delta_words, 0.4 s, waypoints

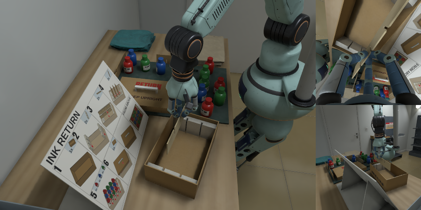R 69 564 548, 3 100 0, -93 3 37, 1, tips 0 -10 146, 6 5 146, -6 5 146. Base. Camera 732, -1 69 72, 100 1 0

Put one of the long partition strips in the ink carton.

R left 8 down 13 near 29 cw 1 close 1t500510496i491494494m510493493 B500500500
